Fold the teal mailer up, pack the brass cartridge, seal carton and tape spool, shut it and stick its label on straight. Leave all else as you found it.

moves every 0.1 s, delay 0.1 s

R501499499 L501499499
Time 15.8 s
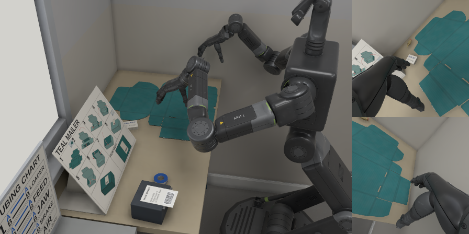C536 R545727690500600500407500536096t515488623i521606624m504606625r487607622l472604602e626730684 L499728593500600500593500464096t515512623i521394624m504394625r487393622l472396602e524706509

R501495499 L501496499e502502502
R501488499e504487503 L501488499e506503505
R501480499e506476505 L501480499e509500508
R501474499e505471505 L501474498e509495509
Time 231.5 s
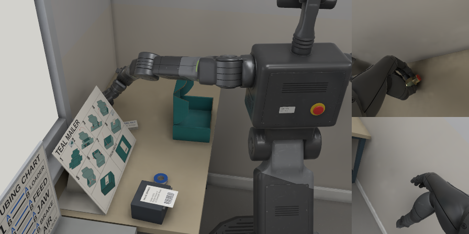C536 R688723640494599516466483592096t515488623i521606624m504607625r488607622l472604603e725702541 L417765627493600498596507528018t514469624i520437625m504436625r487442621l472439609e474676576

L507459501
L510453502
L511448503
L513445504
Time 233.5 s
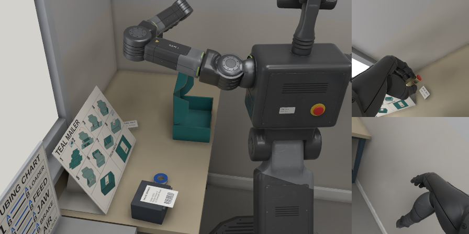C536 R688723640494599516466483592096t515488623i521606624m504607625r488607622l472604603e725702541 L477684629486599502599514491018t514469624i521437625m505436625r487442621l472439609e467645560

L562502496499516498500e512474517
L562502495499516498500e517470521
L561503495499516498500e521470523
L562503495499517498500e524474526
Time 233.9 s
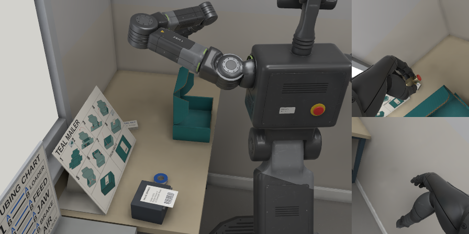C536 R688723640494599516466483592096t515488623i521606624m504607625r488607622l472604603e725702541 L503685627488599504594513468018t514469624i521437625m505436625r487442621l472439609e472636568

L561503495499517498500e530471527
L562503495499517498500e534471528
L562502495499516498500e537477530
L562503494499516498500e539484531
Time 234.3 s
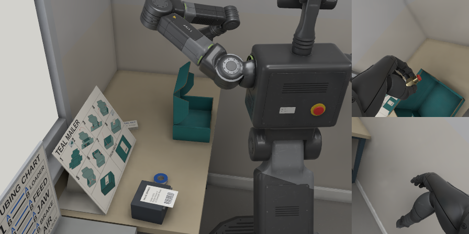C536 R688723640494599516466483592096t515488623i521606624m504607625r488607622l472604603e725702541 L530686625490599507583512445018t514469624i521437625m505436625r487442621l472439609e485623579

L561503495499516498500e541487530
L561503495498517498500e544489528
L557502495498516498500
L536501496499510499500
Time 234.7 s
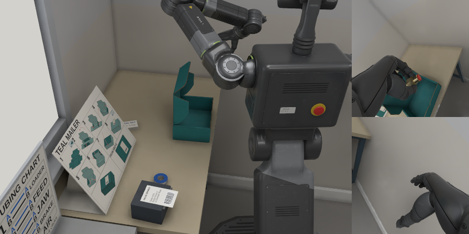C536 R688723640494599516466483592096t515488623i521606624m504607625r488607622l472604603e725702541 L556687623493599507568510427018t514469624i521437625m505436625r487442621l472439609e503617592

hold
L499500499
hold
L499500500500500499500
